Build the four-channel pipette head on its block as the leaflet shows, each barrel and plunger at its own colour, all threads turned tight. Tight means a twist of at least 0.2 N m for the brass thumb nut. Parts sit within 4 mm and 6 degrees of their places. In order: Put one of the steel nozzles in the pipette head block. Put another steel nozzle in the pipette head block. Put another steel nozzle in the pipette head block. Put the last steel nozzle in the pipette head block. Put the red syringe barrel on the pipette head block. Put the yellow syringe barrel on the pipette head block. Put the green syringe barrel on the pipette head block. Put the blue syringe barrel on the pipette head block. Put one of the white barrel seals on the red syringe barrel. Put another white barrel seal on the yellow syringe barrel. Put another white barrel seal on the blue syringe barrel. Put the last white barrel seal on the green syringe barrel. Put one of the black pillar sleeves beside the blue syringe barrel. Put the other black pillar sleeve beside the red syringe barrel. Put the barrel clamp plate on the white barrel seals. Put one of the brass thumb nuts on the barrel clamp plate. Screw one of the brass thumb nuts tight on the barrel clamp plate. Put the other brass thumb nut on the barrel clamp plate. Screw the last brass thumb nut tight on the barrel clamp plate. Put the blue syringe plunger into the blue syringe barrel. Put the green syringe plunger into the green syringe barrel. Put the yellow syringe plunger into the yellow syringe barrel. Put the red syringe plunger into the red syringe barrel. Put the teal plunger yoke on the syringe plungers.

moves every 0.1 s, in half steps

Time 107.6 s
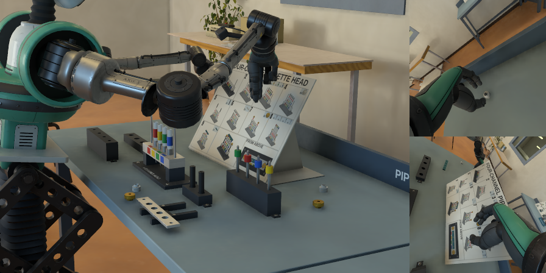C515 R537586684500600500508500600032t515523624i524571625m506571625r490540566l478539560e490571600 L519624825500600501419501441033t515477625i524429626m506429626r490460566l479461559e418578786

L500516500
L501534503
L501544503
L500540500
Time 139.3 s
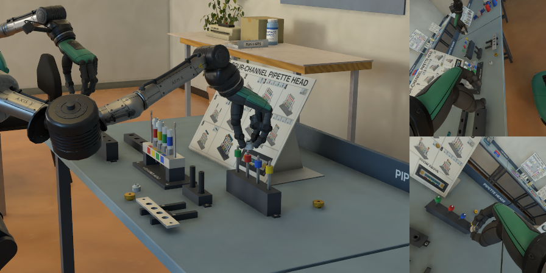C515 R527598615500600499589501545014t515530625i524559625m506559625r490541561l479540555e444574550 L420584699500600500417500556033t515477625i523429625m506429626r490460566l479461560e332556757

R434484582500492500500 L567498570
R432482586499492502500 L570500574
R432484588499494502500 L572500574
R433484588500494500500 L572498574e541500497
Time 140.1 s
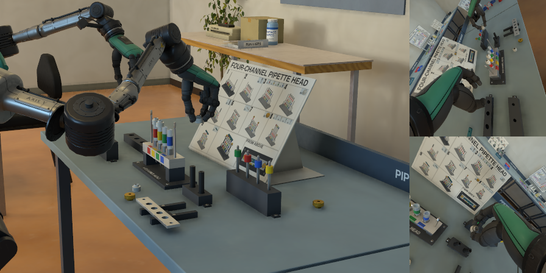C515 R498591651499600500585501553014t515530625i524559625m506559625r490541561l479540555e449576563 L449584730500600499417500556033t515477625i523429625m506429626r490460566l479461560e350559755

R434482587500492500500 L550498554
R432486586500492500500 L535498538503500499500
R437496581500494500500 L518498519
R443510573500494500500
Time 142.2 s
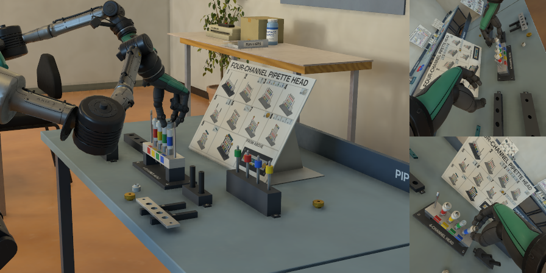C515 R481601674499600498581502558014t515530625i524559625m506559625r490541561l479540555e451580581 L456584737501600501417500556033t515477625i523429625m506429626r490460566l479461560e357559753

R502514501
R500512500
R498508499
hold
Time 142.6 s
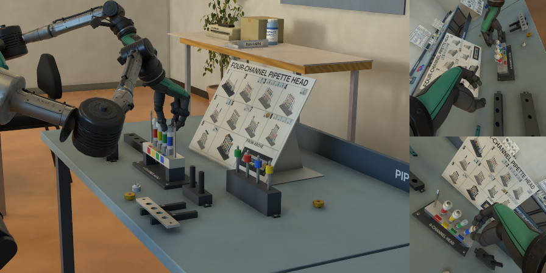C515 R481604674499600497581502558014t515530625i524559625m506559625r490541561l479540555e450581580 L456584737501600501417500556033t515477625i523429625m506429626r490460566l479461560e357559753

hold
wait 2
Rt500503499i499499500m500499500
Rt500499500i500499500m500499500
Ri500501500m500501500
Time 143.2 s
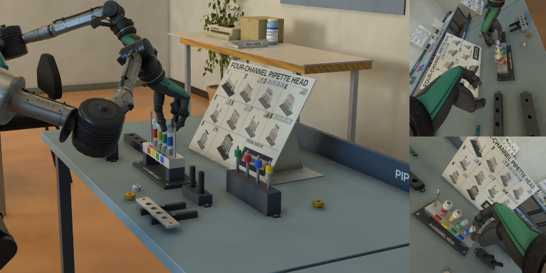C515 R481604674499600497581502558015t515529625i524559626m506559626r490541561l479540555e450581580 L456584737501600501417500556033t515477625i523429625m506429626r490460566l479461560e357559753

Rt500499500i500502500m500502500
Rt500498500i500503500m500503500
Rt500497500i500503500m500503500
R500498500t500493500i500509500m500509500r500500502l500500502
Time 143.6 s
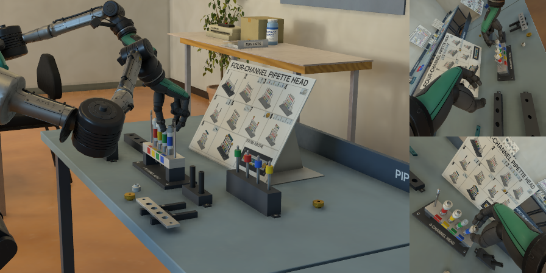C515 R481604674499600497581502558022t515526625i524563625m506563626r490541561l479540555e450581580 L456584737501600501417500556033t515477625i523429625m506429626r490460566l479461560e357559753

Rt500495500l500499502
Rr500500502l500499503
Rr500500502
Rt500500499r500500502l500500502
Rr500500502
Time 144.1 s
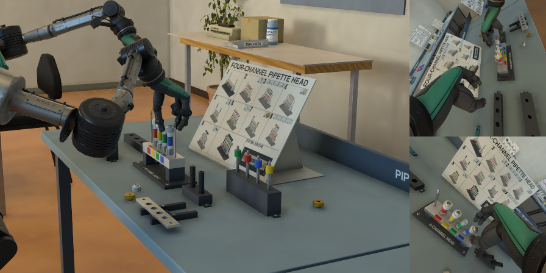C515 R481604674499600497581502558033t515522624i524570626m506570626r490541564l478539559e450581580 L456584737501600501417500556033t515477625i523429625m506429626r490460566l479461560e357559753

R500488500
R500468500r500499501
R492450490500498500500
R474446475500494500500
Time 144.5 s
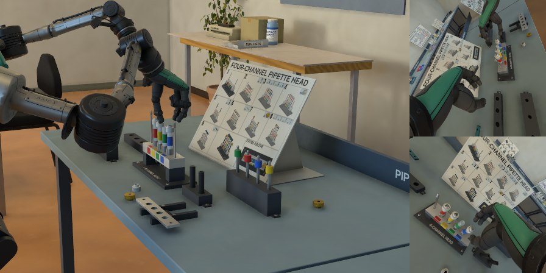C515 R480597673499600497581502559033t515522624i524570626m506570626r490540566l478539559e451579581 L456584737501600500417500556033t515477625i523429625m506429626r490460566l479461560e357559753

R455462453500488500500
R438490432503484499500
R430520422503482499500e476514403
R432542423502484501500e468514397
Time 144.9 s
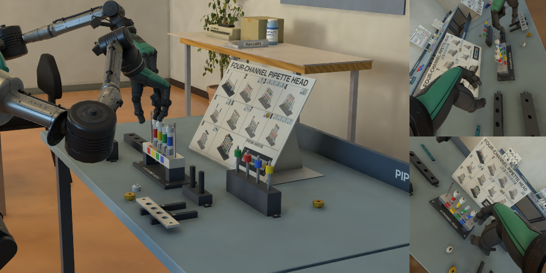C515 R468596659501600499574500568033t515522624i524570626m506570626r490540566l478539559e449580567 L456584737501600500417500556033t515477625i523429625m506429626r490460566l479461560e357559753

R445564438500486500500
R462590458500490500500
R480602480
R493602492
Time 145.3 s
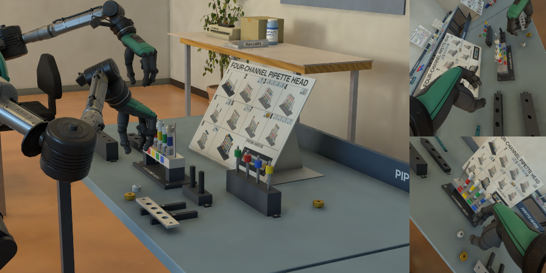C515 R461614652501600500570499572033t515522624i524570626m506570626r490540566l478539559e441585551 L455584737501600500417500556033t515477625i523429625m506429626r490460566l479461560e357559753

R498586499
R501562498
R501536498
R500514500
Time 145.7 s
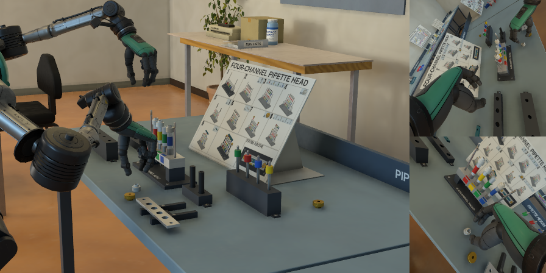C515 R461626651501600500570500572033t515522624i524570626m506570626r490540566l478539559e437589549 L456584737501600501417500556033t515477625i523429625m506429626r490460566l479461560e357559753

hold
hold
R500500500
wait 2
R498516499501500503500
R497532501
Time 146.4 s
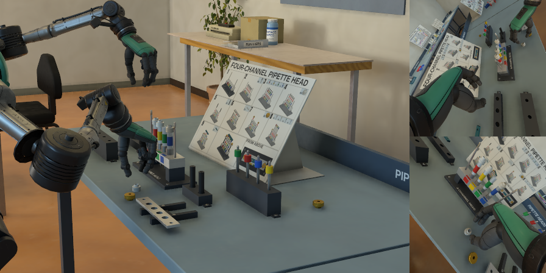C515 R461627652500600500570500572033t515522624i524570626m506570626r490540566l478539559e437589549 L456584737501600501417500556033t515477625i523429625m506429626r490460566l479461560e357559753

R498540499
R500538500
R500530500
R499520502
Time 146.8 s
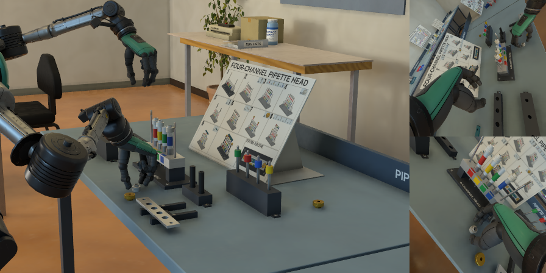C515 R460635652499600500569500572033t515522624i524570626m506570626r490540566l478539559e435592549 L456584737501600501417500556033t515477625i523429625m506429626r490460566l479461560e357559753

hold
R500502500
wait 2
Rt500504501i499494500m500494500
hold
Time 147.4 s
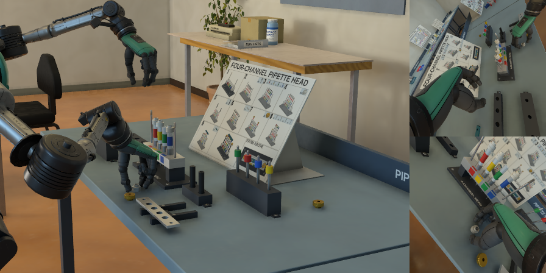C515 R460636652500600500570500572032t515522624i524570626m506570626r490540566l478539559e435592549 L456584737501600501417500556033t515477625i523429625m506429626r490460566l479461560e357559753

Rt500504501i500494500m500494500
Rt500506500i500494500m500494500
Rt500506500i500494500m500494500
Rt500506500i500494500m500494500
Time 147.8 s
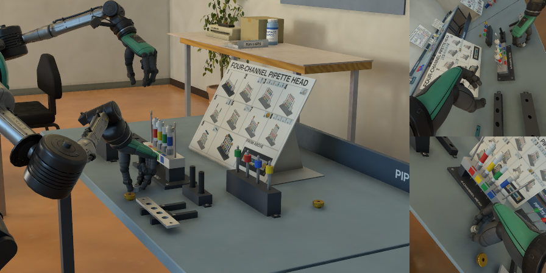C515 R460636652500600500570500572016t515529625i524561626m506561626r490540566l478539559e435592549 L456584737501600501417500556033t515477625i523429625m506429626r490460566l479461560e357559753

Rt500501499i500494499m500499499
Rt500505498i500498499m500497498
Rt500508498m500497498r500500498l501500499
Rr500500497l501500497
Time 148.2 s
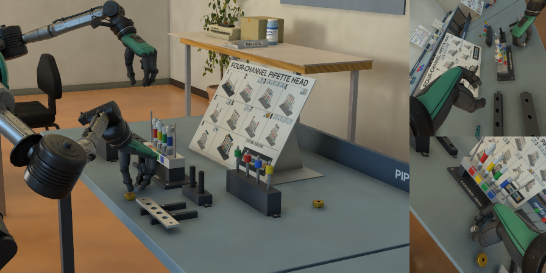C515 R460636652500600500570500572014t515530625i524559625m506560625r490540565l479539559e435592549 L456584737501600501417500556033t515477625i523429625m506429626r490460566l479461560e357559753

Rt500507499i499498499
Ri499497499r500501498
Rr500501498l500501498
hold
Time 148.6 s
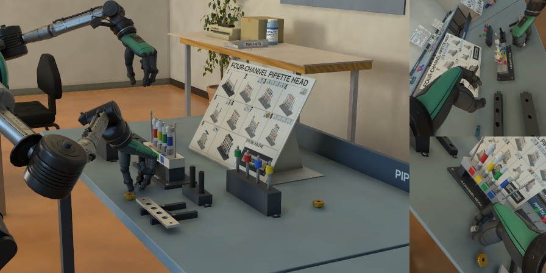C515 R460636652500600500570500572014t515530625i524559625m506560626r491541562l479540556e435592549 L456584737501600501417500556033t515477625i523429625m506429626r490460566l479461560e357559753

hold
R498480499
R498458499
R499442497e515476500
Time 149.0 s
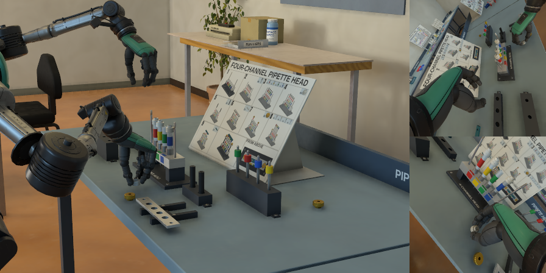C515 R460630652500600500570500572014t515530625i524559625m506560626r491541561l479540555e436591549 L456584737501600501417500556033t515477625i523429625m506429626r490460566l479461560e357559753

R500436500
R500432500
R498432504
R503430508
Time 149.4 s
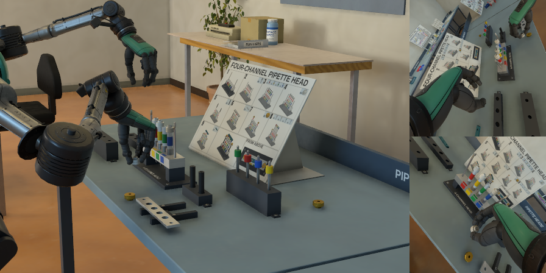C515 R461616652500600500570500572014t515530625i524559625m506560626r491541561l479540555e439587550 L456584737501600501417500556033t515477625i523429625m506429626r490460566l479461560e357559753

R509428515500502500500
R516428527500504500500
R524434544500508500500
R534442561500510500500
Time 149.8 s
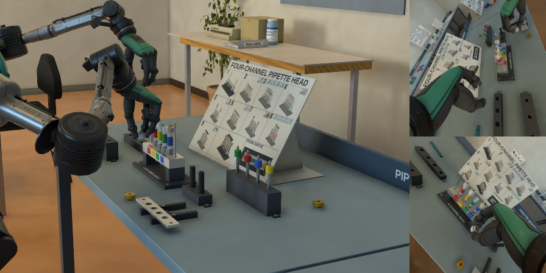C515 R465602659500600500573500569014t515530625i524559625m506560626r491541561l479540555e445584560 L456584737501600501417500556033t515477625i523429625m506429626r490460566l479461560e357559753

R541452574500512500500
R547460581500514500500
R546470582500514500500
R540490571500512500500e512480576
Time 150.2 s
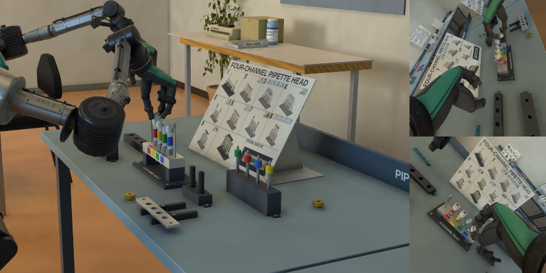C515 R474595676498600500579501562014t515530625i524559625m506560626r491541561l479540555e450581580 L456584737500600501417500556033t515477625i523429625m506429626r490460566l479461560e357559753

R532512556500510500500e503488552
R517524530501506498500
R507526510
R501518498
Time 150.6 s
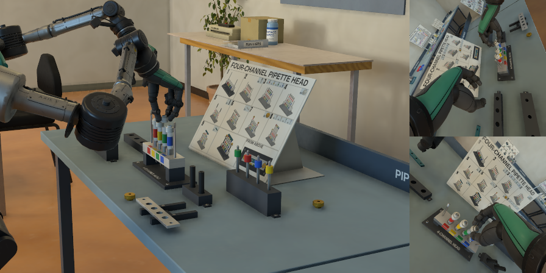C515 R477599682499600499581501559014t515530625i524559625m506560626r491541561l479540555e451580587 L456584737501600501417500556033t515477625i523429625m506429626r490460566l479461560e357558753

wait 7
R500500500
hold
hold
hold
R500502500498500499500
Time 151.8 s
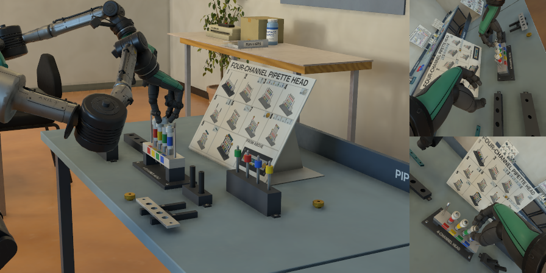C515 R477600681499600500581501559014t515530625i524559625m506560626r491541561l479540555e450580587 L456584737501600501417500556033t515477625i523429625m506429626r490460566l479461560e357558753

R500506500496500498500
R499510502
R499512502498500499500
R500514500
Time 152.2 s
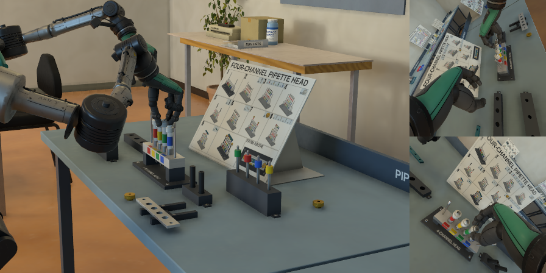C515 R477602682500600498581501559014t515530625i524559625m506560626r491541561l479540555e450581587 L456584737501600501417500556033t515477625i523429625m506429626r490460566l479461560e357558753

R500512500
hold
R498502499
hold
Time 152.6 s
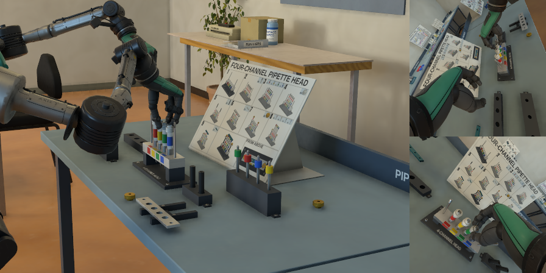C515 R477604681500600498581501559014t515530625i524559625m506560626r491541561l479540555e450581587 L456584737501600501417500556033t515477625i523429625m506429626r490460566l479461560e357558753

hold
hold
Rt500503499i500499500m500499500
Rt500499500i500499500m500499500
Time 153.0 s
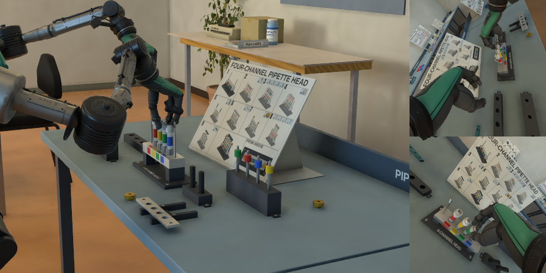C515 R477604681500600498581501559015t515530625i524560626m506560626r491541561l479540555e450581587 L456584737501600501417500556033t515477625i523429625m506429626r490460566l479461560e357558753

Ri500501500m500501500
Rt500499500i500502500m500502500
Rt500498500i500503500m500503500
Rt500497500i500503500m500503500
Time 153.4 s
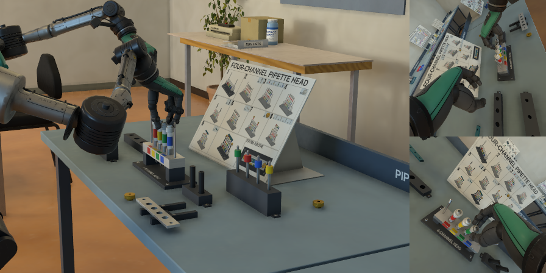C515 R477604681500600498581501559019t515528625i524562626m506563626r491541561l479540555e450581587 L456584737501600501417500556033t515477625i523429625m506429626r490460566l479461560e357558753

Rt500493500i500509500m500508500r500500502l500500502
Rt500495500
Rr500499503
Rr499500502l500500502
Rr499500502
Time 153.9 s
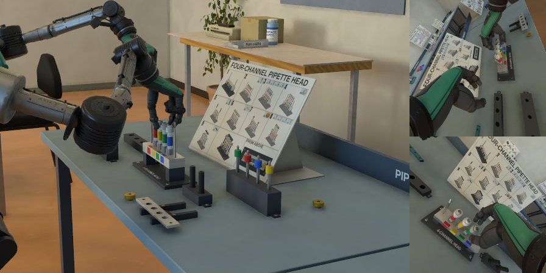C515 R477604681500600498581501559033t515522625i524570626m506570626r490540564l478540558e450581587 L456584737501600501417500556033t515477625i523429625m506429626r490460566l479461560e357558753

Rt500500499m500501499r500500502
Rl500499501
hold
R500488500
R500466500
R505454489
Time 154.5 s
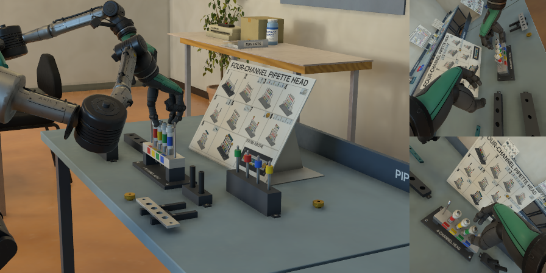C515 R477601681500600498581501559033t515522624i524570626m506571625r490540566l478539559e450580587 L456584737500600501417500556033t515477625i523429625m506429626r490460566l479461560e357558753

R512456468
R524480443
R536512420502500501500
R542536407
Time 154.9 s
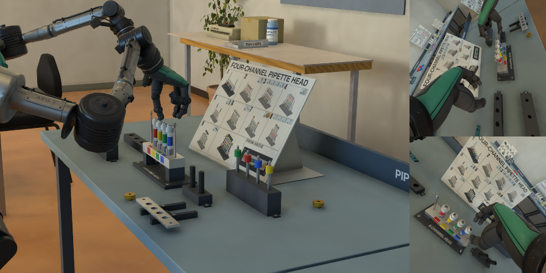C515 R482597671500600498581501559033t515522624i524570626m506571625r490540566l478539559e451580579 L455584737501600500417500556033t515477625i523429625m506429626r490460566l479461560e357558753

R543542405502500501500e480512403
R542540407e476504408
R541540409503502499500e472502412
R536540420
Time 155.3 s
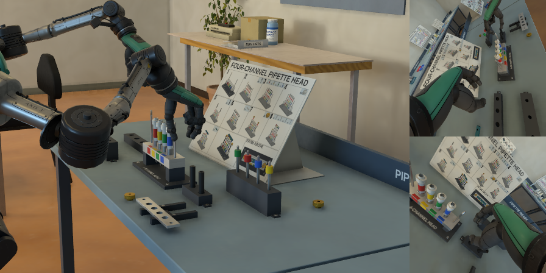C515 R491605652500600500581500559033t515522624i524570626m506571625r490540566l478539559e446581559 L456584737501600500417500556033t515477625i523429625m506429626r490460566l479461560e357558753

R527546435
R519548458
R508552482
R502548496
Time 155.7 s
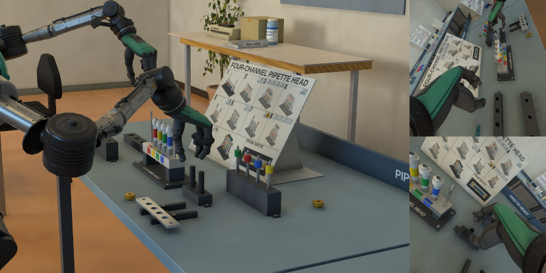C515 R495616642500600500581500559033t515522624i524570626m506571625r490540566l478539559e441583551 L456584737501600501417500556033t515477625i523429625m506429626r490460566l479461560e357559753

R502538501
R500524500
R500510500
hold
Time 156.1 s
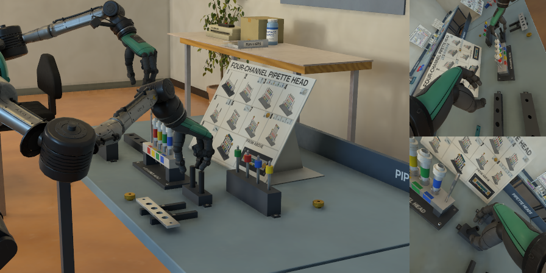C515 R495621642500600500581500558033t515522624i524570626m506571625r490540566l478539559e440585551 L456584737501600501417500556033t515477625i523429625m506429626r490460566l479461560e357559753

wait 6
R500500500t500504500i500494500m500496500
R501502498
Rt500504500i500494499m500495500
Rt500503500i500494499m500495500
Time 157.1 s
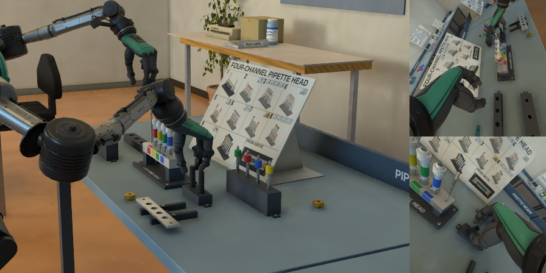C515 R496622642500600500581500558024t515526624i524564625m506567625r490540566l478539559e440585551 L456584737501600501417500556033t515477625i523429625m506429626r490460566l479461560e357559753

R498500499t500503500i500495500m500495500
Rt500503500m500495500
Rt500504500i500496500m500495500
Rt500504500i500495500m500495500
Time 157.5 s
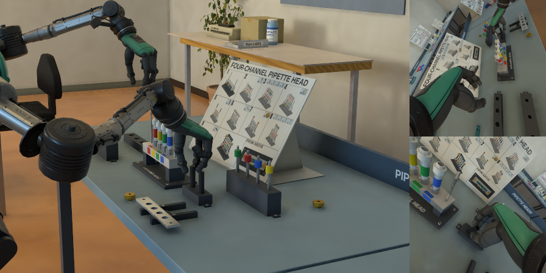C515 R495622642500600500581500558015t515530624i524559625m506561625r490540566l478539559e440585550 L456584737501600501417500556033t515477625i523429625m506429626r490460566l479461560e357559753

Rt500504500i500495500m500495500
Rt500504500i500495500m500495500
Rt500504500i500495500m500495500
Rt500502499i499499499m500499499r500500499l501500500
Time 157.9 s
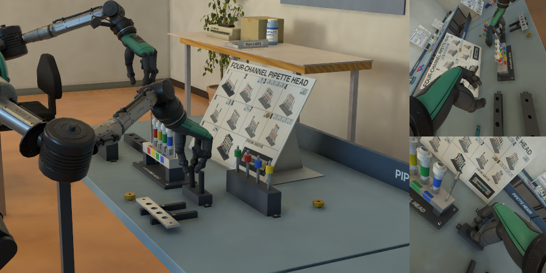C515 R495622642500600500581500558007t515533625i525554626m507556626r490540566l478539559e440585550 L456584737501600501417500556033t515477625i523429625m506429626r490460566l479461560e357559753

Rr500500498l501500499
Rr500500497l501500498
hold
hold
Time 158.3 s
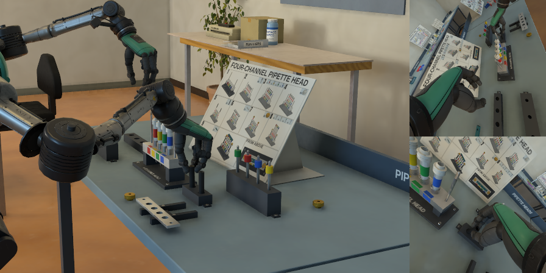C515 R495622642500600500581500558008t515533624i524555625m507557625r490540563l479539557e440585550 L456584737501600501417500556033t515477625i523429625m506429626r490460566l479461560e357559753

hold
R500480500
R500458500
R497442501
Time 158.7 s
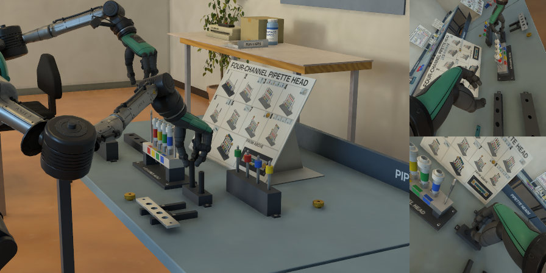C515 R496616642500600500581500558008t515533624i524555625m507557625r490540563l479539557e441584551 L456584737501600501417500556033t515477625i523429625m506429626r490460566l479461560e357559753

R497436503
R494430508
R493424516
R487422529
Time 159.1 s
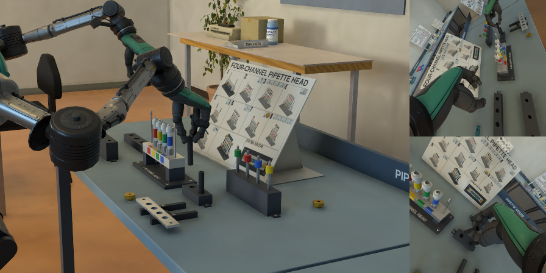C515 R494602644500600500581500558008t515533624i524555625m507557625r490540563l479539557e444580554 L456584737501600501417500556033t515477625i523429625m506429626r490460566l479461560e357559753

R481422542e527474543
R474422552
R471422559
R471424564
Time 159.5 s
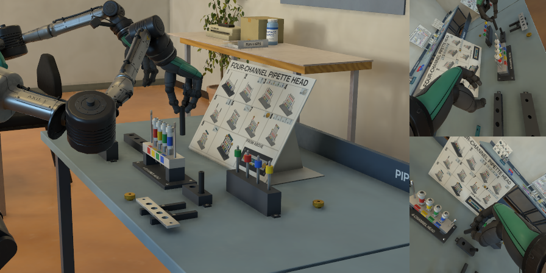C515 R490587654500600500581500558008t515533624i524555625m507557625r490540563l479539557e449575565 L456584737501600501417500556033t515477625i523429625m506429626r490460566l479461560e357558753

R472430562
R475452555
R480478544
R487504525
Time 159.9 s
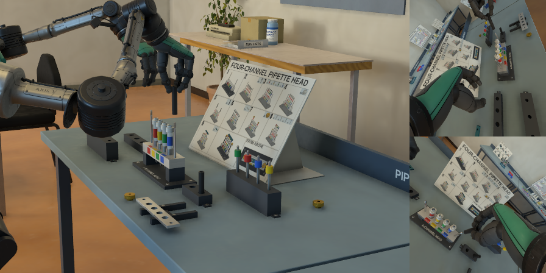C515 R484577666500600500581500558008t515533624i524555625m507557625r490540563l479539557e453570577 L456584737501600501417500556033t515477625i523429625m506429626r490460566l479461560e357558753

R494518508
R500514500
hold
R501500498
hold
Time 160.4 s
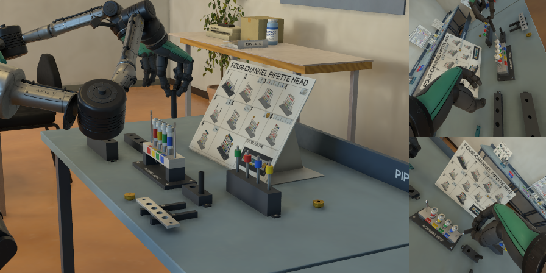C515 R484580666500600500581500558008t515533624i524555625m507557625r490540563l479539557e453571578 L456584737501600501417500556033t515477625i523429625m506429626r490460566l479461560e357558753

hold
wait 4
R499500502497500501500
R501504503496500500500
R503506503496500500500
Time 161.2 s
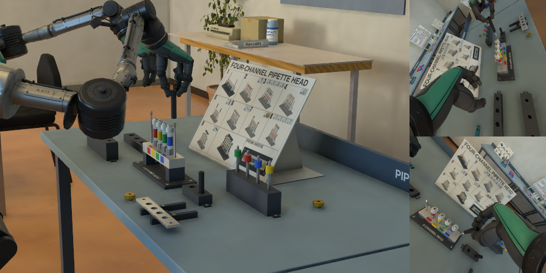C515 R484580667500600499581501558008t515533624i524555625m507557625r490540563l479539557e453571578 L456584737501600501417500556033t515477625i523429625m506429626r490460566l479461560e357558753

R501506503496500500500
R499506502t499502499r500501499l500500499
R500510500498500499500
R500512500
